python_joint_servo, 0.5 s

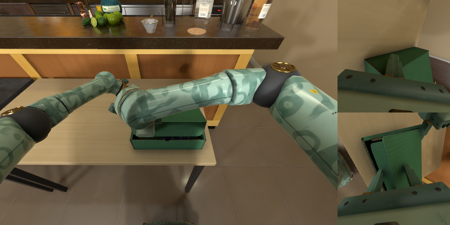R joints 99 1 -96 104 96 -112 50, 461 65 153, 47 0 -88, 88 1 47, 52. L joints 79 26 -78 50 140 -71 22, 646 110 66, 8 -73 -68, -11 -69 72, 0. Torso joints 261. Base. Head 0 49. Camera 176 0 533, 66 0 -75, 0 -100 0
right.servo_j([1.721, 0.026, -1.671, 1.821, 1.671, -1.955, 0.876])
right.gripper.move(0.052)
left.servo_j([1.372, 0.446, -1.365, 0.873, 2.436, -1.237, 0.380])
left.gripper.move(0.000)
torso.move(0.261)
base.move(0.000, 0.000, 0.000)
head.move(0.000, 0.848)

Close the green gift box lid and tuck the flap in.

right.servo_j([1.683, -0.019, -1.817, 1.899, 1.453, -2.002, 1.074])
left.servo_j([1.370, 0.446, -1.365, 0.875, 2.435, -1.235, 0.380])
head.move(0.001, 0.848)
